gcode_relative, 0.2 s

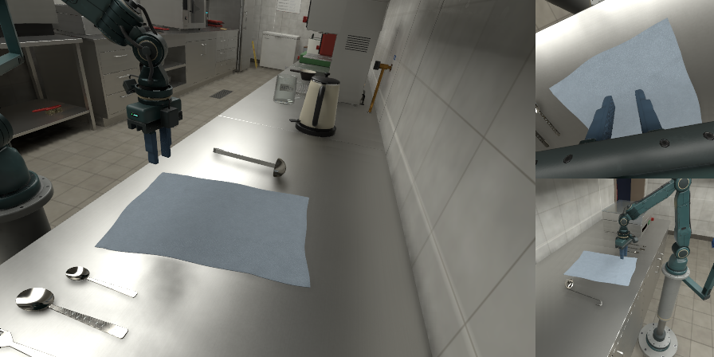R 316 -120 126, 0 -1 -100, 79 61 -1, 30. Camera 216 -717 433, 48 71 -51, 86 -49 12

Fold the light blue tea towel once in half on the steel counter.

G91 G1 X7.1 Y30.4 Z-7.9 A0.3 B-0.1 C-7.0 S30.0
